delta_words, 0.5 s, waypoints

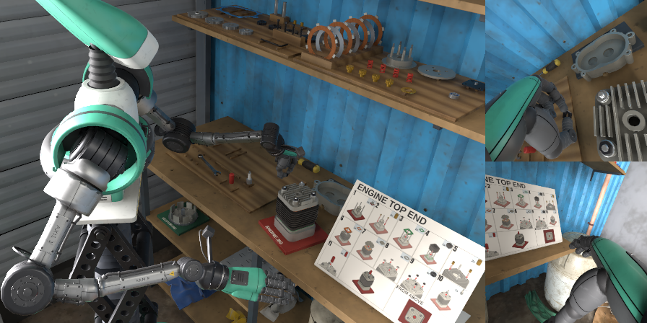R 98 872 824, 47 81 35, 88 -39 -27, 96, tips 15 -21 118, 21 115 119, 4 116 120, -12 116 116, -28 111 97. L 185 862 1328, -1 100 2, -59 1 -80, 2, tips 18 -34 106, 19 -58 108, 7 -44 66, -10 -42 59, -21 -41 53. Base. Camera 1038, 2 52 85, 100 -5 0

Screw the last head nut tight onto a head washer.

R right 0 tipaway 0 close 1t500500500i500500500m500500499r500500500l500502499 L right 42 up 19 near 31 ccw 5 close 2t500497499i501504498m500500500r500500500l500500499 B500500500
